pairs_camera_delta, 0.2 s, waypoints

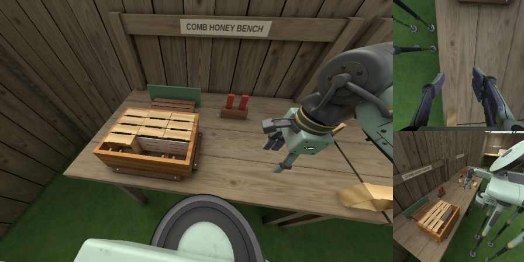R 223 73 372, 0 61 79, 14 -79 60, 59. Base. Head 8 49. Camera 520, 0 -66 -75

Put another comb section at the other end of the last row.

position x=+57 y=+9 z=-8 rotation rx=-0.7 ry=+0.3 rz=-0.2 | base forward=+0 left=+0 turn_left=+0.0
